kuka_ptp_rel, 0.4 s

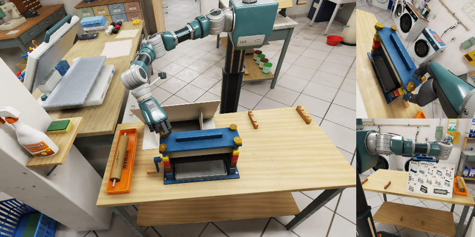R joints 71 67 -62 68 103 -67 -41, 603 -430 1097, 2 1 -100, 81 58 2, 44, tips 15 17 124, 24 76 125, 7 76 125, -10 40 66, -21 39 60. Torso joints 798. Base. Camera 1078 -307 1630, -70 -8 -71, -2 99 -10

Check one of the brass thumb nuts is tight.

PTP_REL {A1 -1.93, A2 -0.49, A3 0.10, A4 -0.75, A5 0.33, A6 1.69, A7 -1.22}
GRIP(23.1)
SET_thumb({thumb_x 0.0, thumb_y 9.6, thumb_z 0.0})
SET_index({index_x -0.2, index_y -8.1, index_z -0.2})
SET_middle({middle_x 0.0, middle_y -8.9, middle_z 0.0})
